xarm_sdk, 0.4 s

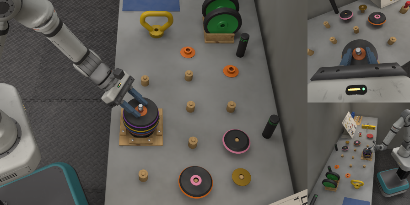R 518 -131 981, 50 -61 -61, -78 -63 0, 40. Camera 256 -772 2041, 24 50 -83, 90 -43 0
arm.set_servo_cartesian([517.9, -130.8, 980.9, -179.6, -52.2, -51.4])
arm.set_gripper_position(312)

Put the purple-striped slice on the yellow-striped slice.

arm.set_servo_cartesian([517.0, -130.2, 972.1, -179.5, -52.5, -51.5])
arm.set_gripper_position(235)
